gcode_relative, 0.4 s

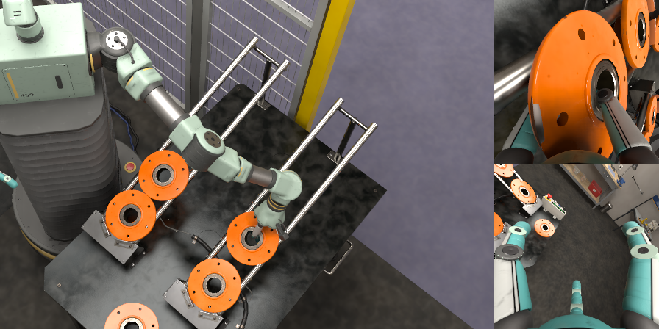R 473 -126 553, 69 53 -49, 67 -71 19, 142, tips 0 -82 147, 71 41 147, -71 41 147. L 494 562 130, 28 -35 -89, 58 -68 45, 4, tips 0 -12 126, 7 -2 146, -10 -6 147. Base. Camera 1169 242 2052, -43 16 -89, 17 98 9

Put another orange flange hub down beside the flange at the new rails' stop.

T1 G91 G1 X-0.4 Y-0.2 Z0.1
T2 G91 G1 X-0.3 Y-0.4 Z0.5 A0.0 B0.0 C0.0 S13.1
T2 M100 (thumb) 0.0 38.1 16.8
T2 M100 (index) 3.8 0.6 -0.8
T2 M100 (middle) 3.5 3.0 -3.3
